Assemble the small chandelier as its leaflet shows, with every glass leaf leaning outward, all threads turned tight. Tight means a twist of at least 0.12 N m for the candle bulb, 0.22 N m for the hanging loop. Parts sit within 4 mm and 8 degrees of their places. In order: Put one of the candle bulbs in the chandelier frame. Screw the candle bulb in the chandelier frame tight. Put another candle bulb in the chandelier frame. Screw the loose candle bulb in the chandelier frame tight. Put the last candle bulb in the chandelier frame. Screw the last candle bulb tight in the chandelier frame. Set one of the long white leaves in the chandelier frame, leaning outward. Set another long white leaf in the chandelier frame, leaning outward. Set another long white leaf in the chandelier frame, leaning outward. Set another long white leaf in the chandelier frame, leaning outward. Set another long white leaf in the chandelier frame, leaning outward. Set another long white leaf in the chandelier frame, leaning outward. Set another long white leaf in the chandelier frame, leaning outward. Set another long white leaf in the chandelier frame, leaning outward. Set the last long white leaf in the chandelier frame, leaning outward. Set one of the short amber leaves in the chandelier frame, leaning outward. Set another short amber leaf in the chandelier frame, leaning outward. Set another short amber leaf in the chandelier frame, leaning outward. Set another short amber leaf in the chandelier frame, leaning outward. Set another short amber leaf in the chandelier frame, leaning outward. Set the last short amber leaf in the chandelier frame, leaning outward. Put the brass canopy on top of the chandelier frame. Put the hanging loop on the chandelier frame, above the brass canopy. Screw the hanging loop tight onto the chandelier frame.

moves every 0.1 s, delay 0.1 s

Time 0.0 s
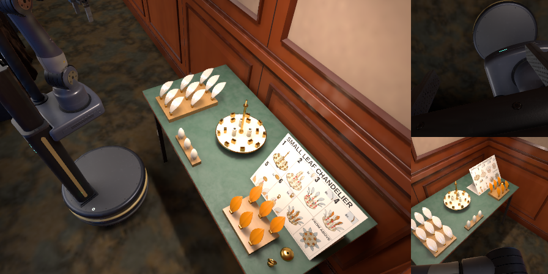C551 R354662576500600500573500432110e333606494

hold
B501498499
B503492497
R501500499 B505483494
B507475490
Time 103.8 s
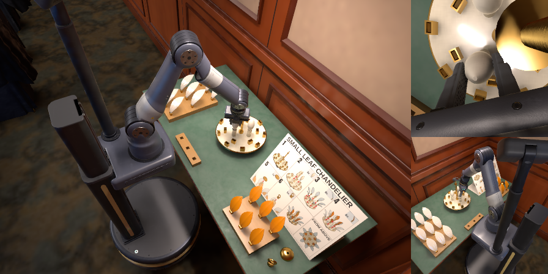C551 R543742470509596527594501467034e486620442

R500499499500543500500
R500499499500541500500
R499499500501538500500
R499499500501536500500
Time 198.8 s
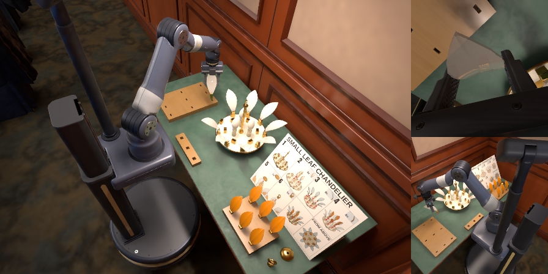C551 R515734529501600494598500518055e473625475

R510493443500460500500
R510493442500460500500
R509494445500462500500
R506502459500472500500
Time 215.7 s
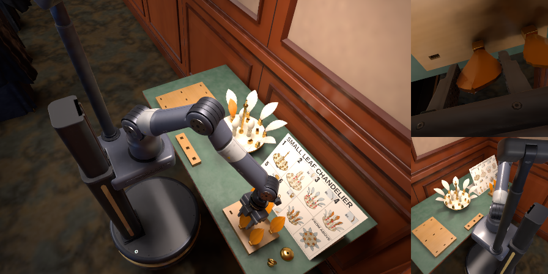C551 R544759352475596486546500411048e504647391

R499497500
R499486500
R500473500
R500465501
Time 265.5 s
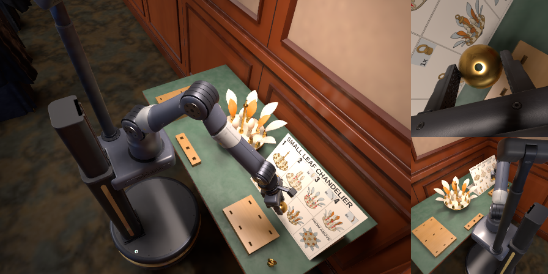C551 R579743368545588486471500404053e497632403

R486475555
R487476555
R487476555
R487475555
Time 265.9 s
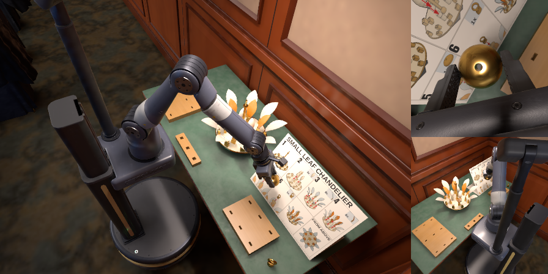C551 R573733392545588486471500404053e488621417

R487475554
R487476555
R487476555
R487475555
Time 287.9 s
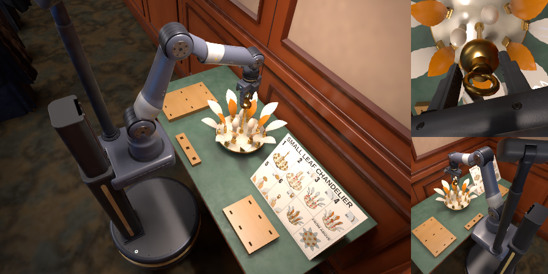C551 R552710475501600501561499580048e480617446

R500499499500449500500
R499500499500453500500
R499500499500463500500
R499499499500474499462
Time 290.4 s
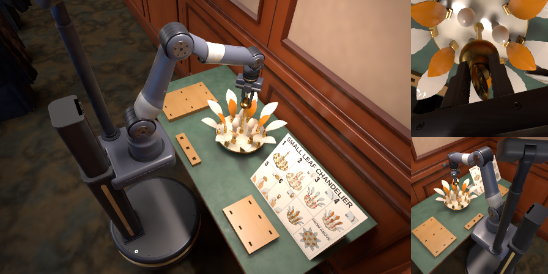C551 R553709475502600500586499449025e480617446

R497500498500553501500
R497500499500554501500
R497500500500554500500
R497500500500553500500
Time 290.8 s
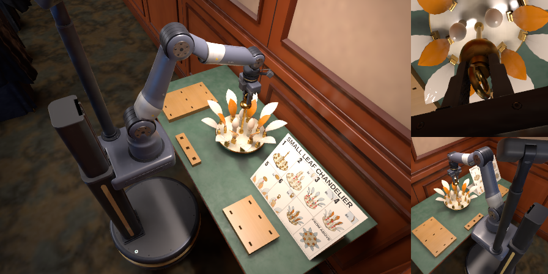C551 R553710475501600500522499402025e480617446

R497500500500553500500
R497500500500553500500
R497500500500554500500
R497500500501554501500
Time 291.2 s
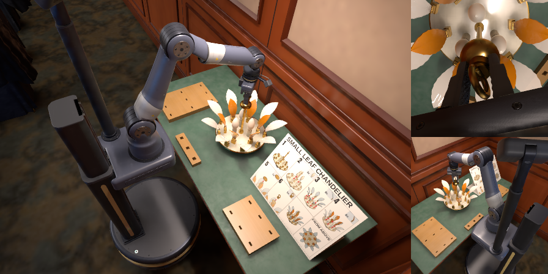C551 R553710475501600499444500417025e480617446

R497500500501553501500
R497500501500553500500
R497500501500554500500
R497500501501554500500
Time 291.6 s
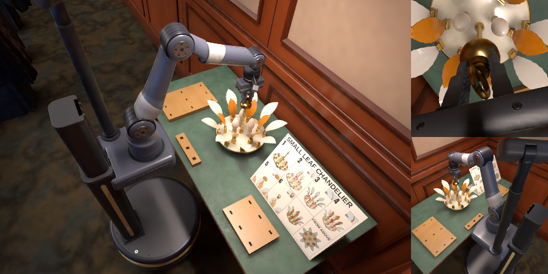C551 R552710475500600499401500483025e481617446

R498500501501553500500
R498500501501553500500
R498500501501550500500
R498500501501546500500
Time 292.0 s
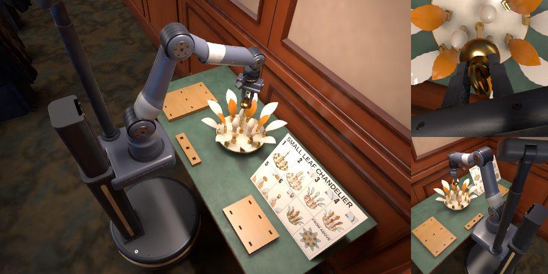C551 R552710475500600500418500558025e481617446

R498500501501537500500
R498500501501526500500
R498500500501514500500
R498500500501504500523
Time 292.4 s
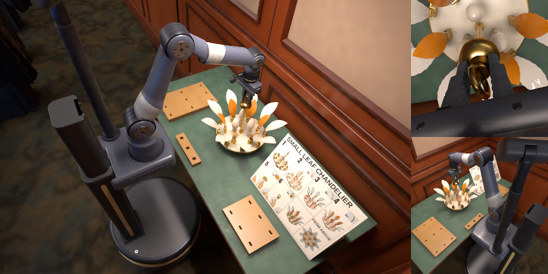C551 R552710475500600501448500586025e480617446

hold
R499499500
hold
hold
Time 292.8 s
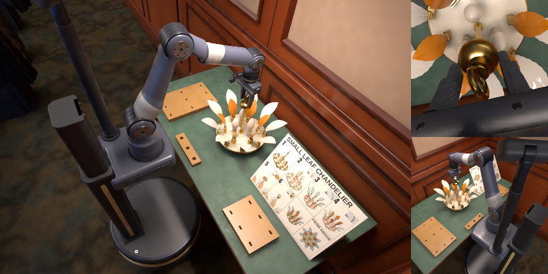C551 R552710475500600501449499586048e480617446

hold
R499500499500498500500
R499500499500491500500
R500499500500481500500
R500499500500469500500
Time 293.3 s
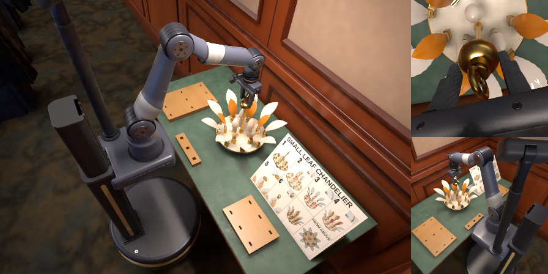C551 R552710475500600501440499580048e480617446

R499500499500459500500
R499500499500452500500
R499499499500448500500
R499499500500447500500
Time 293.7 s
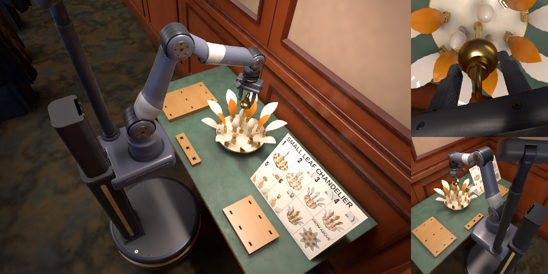C551 R552710475499600501404499528048e481617446

R499499500500447500500
R500500499500448500500
R500500499500448500500
R499499499500448500500
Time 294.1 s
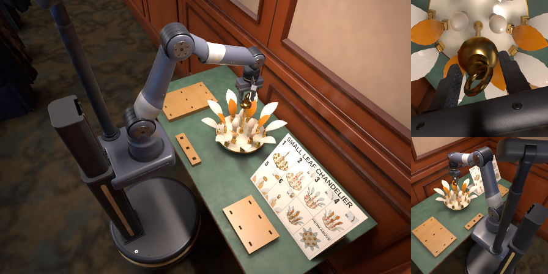C551 R552710475500600500413500451048e481618446

R499499499500447500500
R499500499500448500500
R500500500500447500500
R500499500500447500500
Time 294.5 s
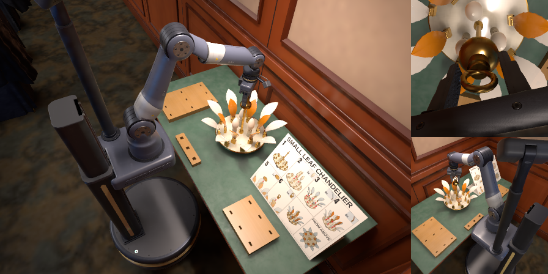C551 R552710475500600499474499404048e480617447

R499499499500447500500
R499499499500448500500
R499499499500448500500
R500500499500450500500
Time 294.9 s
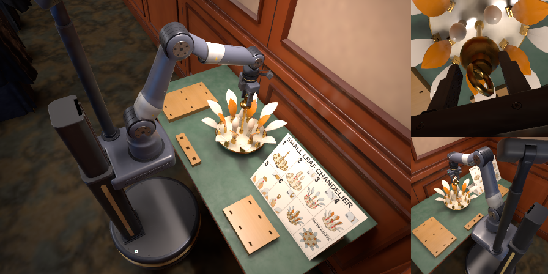C551 R552710475501600500551499414048e480617446

R500500499500455500500
R500499500500465500500
R499499500500475499462
R499499499500487499500
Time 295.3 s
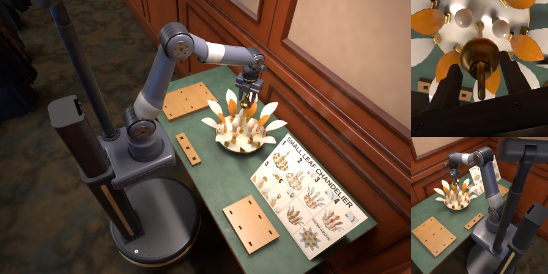C551 R552710475501600500591499459048e480617446

R499499499500496500500
hold
hold
hold
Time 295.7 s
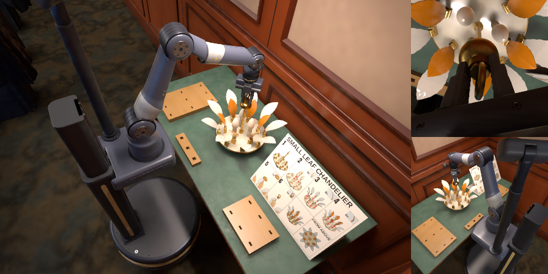C551 R552710475502600500594499466026e480617446

hold
hold
R498500500500509500500
R498500500500520500500
R498500500500532500500
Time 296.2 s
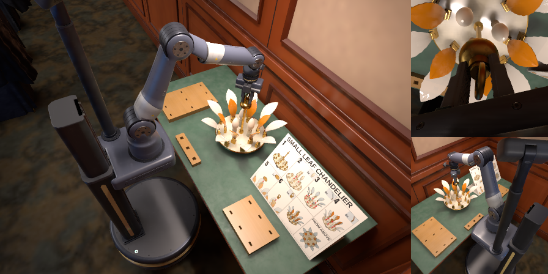C551 R552710475501600500588499453025e480617446

R498500500500542500500
R498500500501549500500
R498500500501553500500
R498500500500553500500
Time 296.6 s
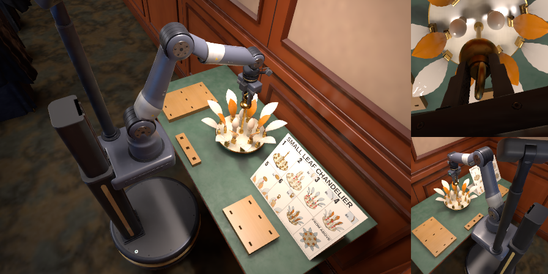C551 R552710475501600500538499408025e480617446

R498500500500554500500
R498500500500554500500
R498500500501553500500
R498500500501553500500
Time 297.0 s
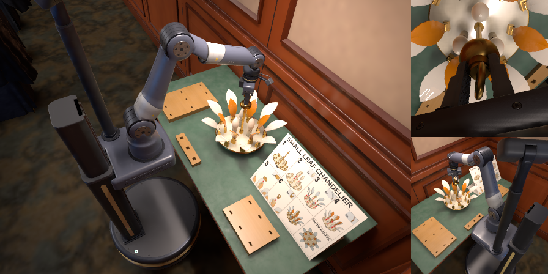C551 R552710475501600499461500408025e480617446

R498500500500554500500
R498500500500555501500
R498500500501554501500
R498500500501554500500
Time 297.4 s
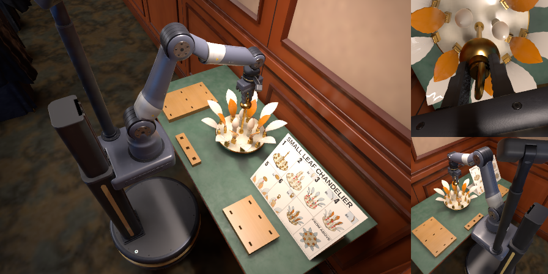C551 R552710475500600500407500464025e481618446

R498500500500553500500
R498500500500553500500
R498500500500553500500
R498500500500551500500
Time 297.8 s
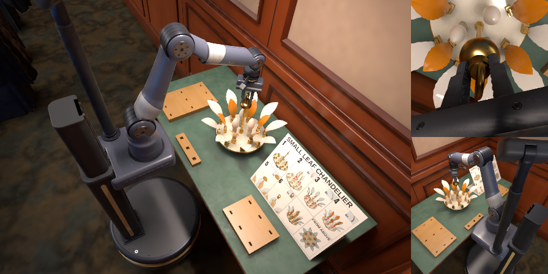C551 R552710475500600500409500542025e481617446

R498500500501546500500
R498500500501537500500
R498500500500526501500
R498500500500514501500
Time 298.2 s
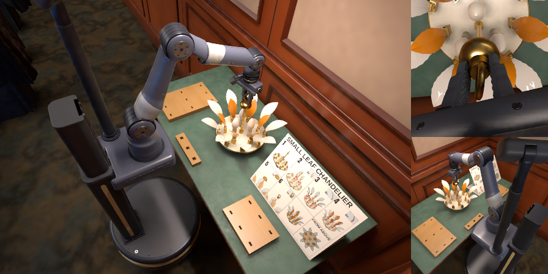C551 R552710475500600501445500583025e481617446

R498500500500505500523
hold
hold
hold
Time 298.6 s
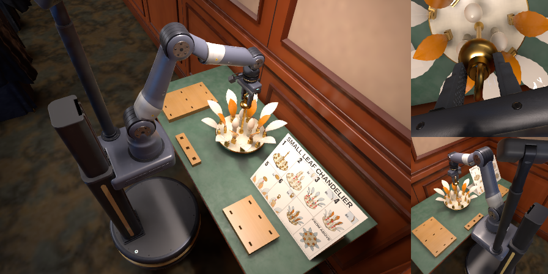C551 R552710475500600501449500586045e480617446

R499499499
hold
R499499499500498500500
R499499500500490500500
R500499500500480500500
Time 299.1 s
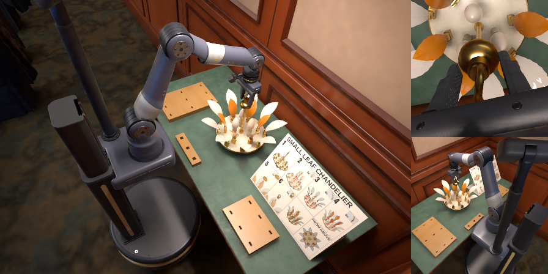C551 R552710475500600501446500584048e480617446

R500500499500469500500
R499500499500458500500
R499500499500452500500
R499499499500448500500
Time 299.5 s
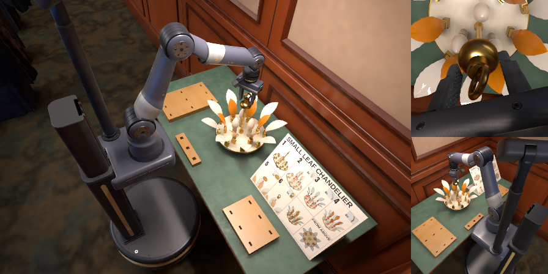C551 R552710475500600500411500546048e480617446

R500499499500446500500
R500499500500447500500
R499500500500447500500
R499500499500446500500
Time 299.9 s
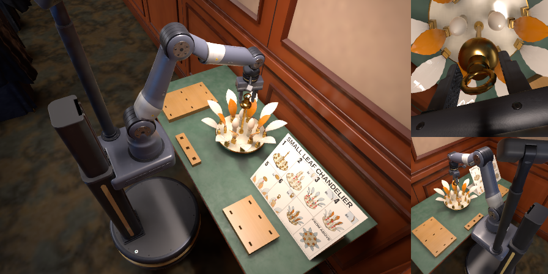C551 R552710475500600500405500468048e480617446

R499499499500446500500
R500499499500447500500
R500500499500447500500
R500500499499447500500
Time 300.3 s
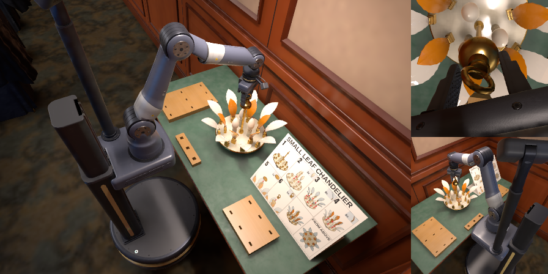C551 R552710475500600500459500409048e480617446

R499499500499447500500
R499499500500447500500
R499499499500447500500
R499500499500447500500
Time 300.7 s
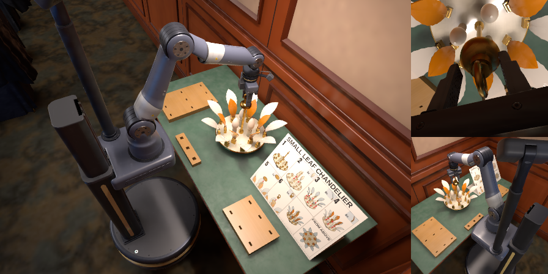C551 R552710475501600500537499407048e480617446

R500500499500447500500
R500499499500447500500
R499499500500446500500
R499499500500447500500
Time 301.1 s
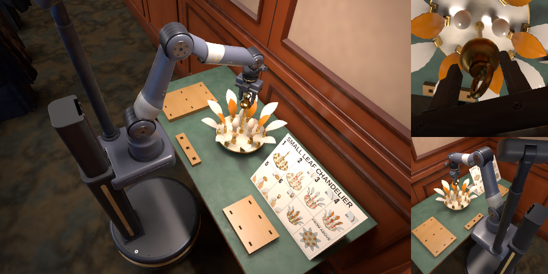C551 R552710475501600500593499462048e480617446

R499499499500447500500
R500499499500447500500
R499499499500446500500
R499500499500446500500
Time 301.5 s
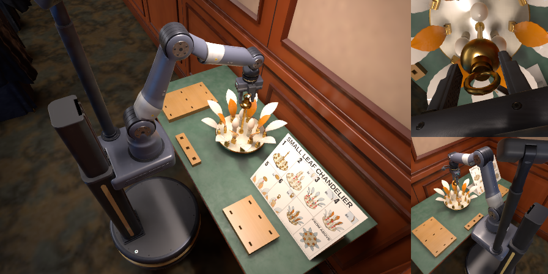C551 R552710475501600501591499541048e480617446

R499500499500447499500
R500500500500447499500
R500499500500449500500
R499499499500454500500
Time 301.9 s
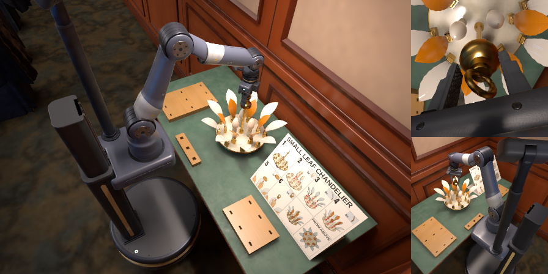C551 R552710475501600501534499594048e480617446

R499499499500464500500
R499499499500474500462
R500500499500486500500
hold
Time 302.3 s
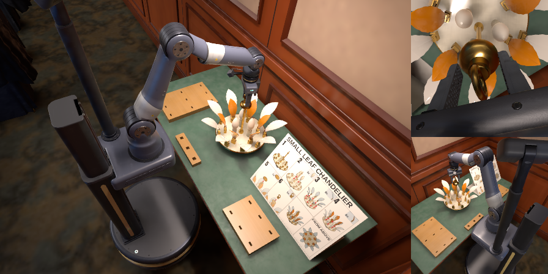C551 R552710475500600501486499599039e480617446

hold
hold
hold
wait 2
R499499500500509500500
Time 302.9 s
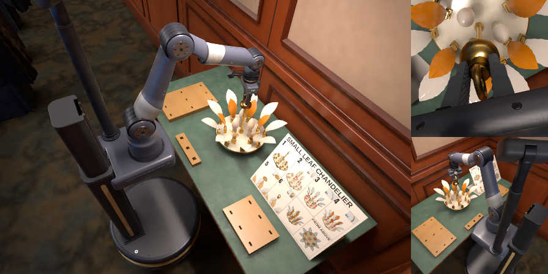C551 R552710475500600501485499599026e480617446

R499499500500520500500
R499499500500532500500
R499499500500542500500
R499499500500549500500
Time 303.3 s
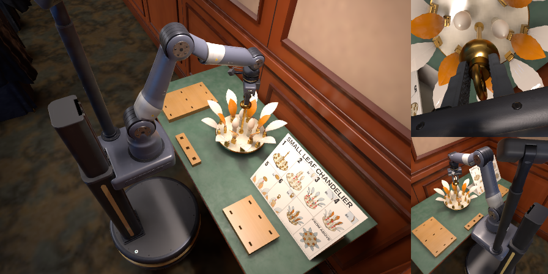C551 R552710475500600501521499598026e480617446

R499499500500552500500
R499499499500553500500
R499499499500553500500
R499499499500553500500
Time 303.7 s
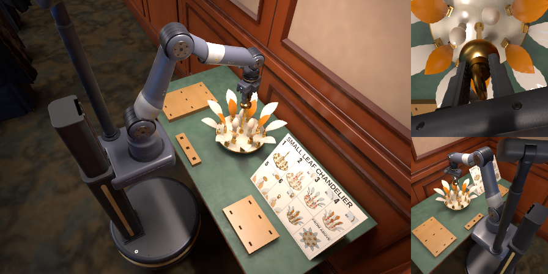C551 R552710475501600501584499554026e480617446

R498499499500553500500
R498499499500554500500
R498499499500553500500
R498499499500554500500
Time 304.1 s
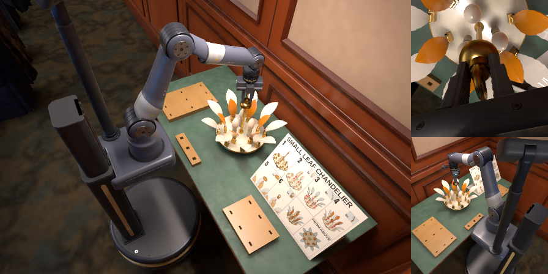C551 R552710475501600500597499477026e480617446

R497499499500554500500
R497499499500553500500
R497499499500553500500
R497499499500554500500
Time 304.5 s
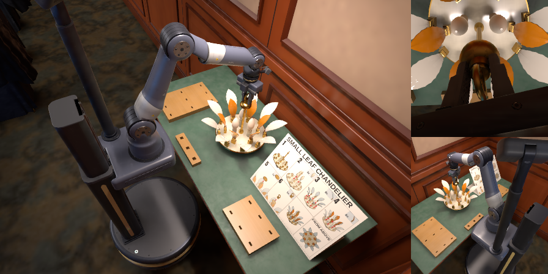C551 R553710475501600500550499414026e480617446

R496499499500553500500
R496499500500553500500
R496499500500553501500
R496499500501554501500
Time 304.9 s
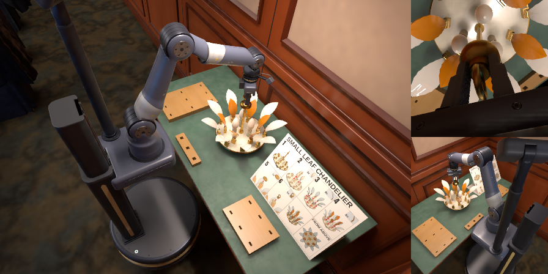C551 R553710475501600499473499404026e480617446

R496499501501554501500
R497499501501553501500
R497499501501554501500
R497499501501553500500
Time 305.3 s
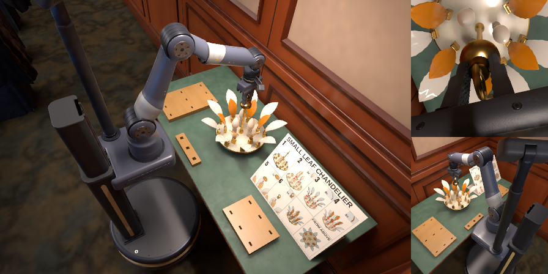C551 R553710475500600499411500454026e481618446

R497499501501554500500
R497499501501553500500
R498499501501553500500
R498499501501550500500
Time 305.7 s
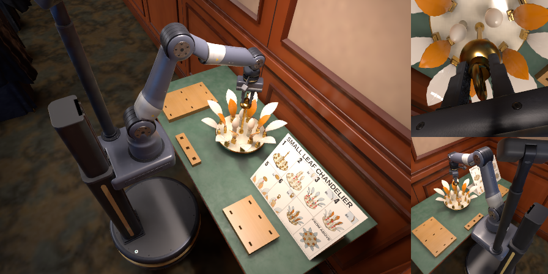C551 R552710475500600500405500532026e481617446

R498499501501546500500
R498499501501537500500
R498499501501526500500
R499499501501514500500
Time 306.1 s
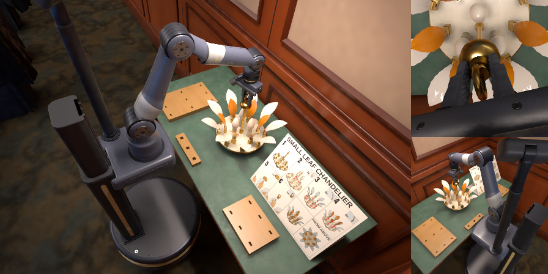C551 R552710475500600500442500582026e480617446

R499499501501504500523
hold
R499499500500500500500
hold
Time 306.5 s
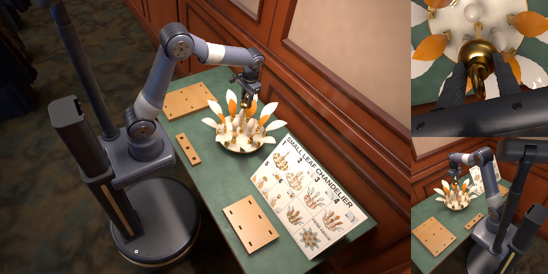C551 R552710475500600501448499586044e480617446

R499500499500498500500
R499500499500489500500
R500499499500479500500
R500499499500466500500
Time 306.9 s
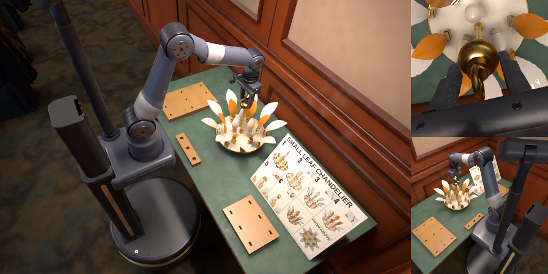C551 R552710475500600501439500579049e480617446

R499500499500455500500
R499500499500448500500
R500499500500445500500
R500499500500444500500
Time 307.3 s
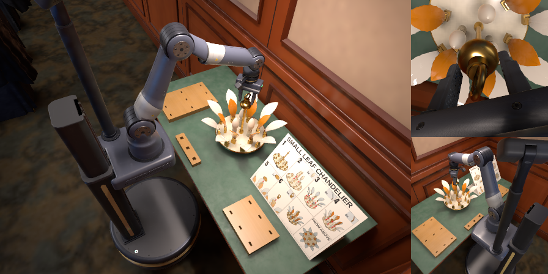C551 R552710475500600500403500522049e481617446

R499500499500444500500
R499500499500444500500
R499499499500444500500
R500499500500443500500
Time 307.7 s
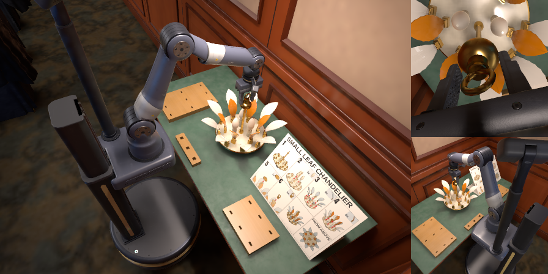C551 R552710475500600500419500442049e480617446

R500499500499444500500
R499499499499444500500
R499500499500445500500
R499500499500444500500
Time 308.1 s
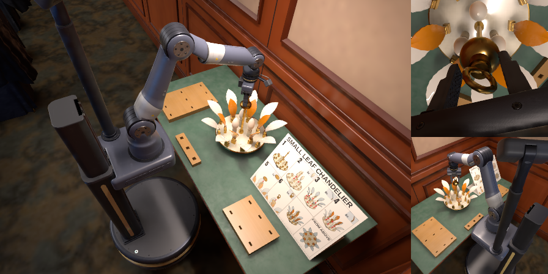C551 R552710475501600499490499401049e480617447

R500499499500444500500
R500499499500446500500
R499499499500451500500
R499499500500460500500
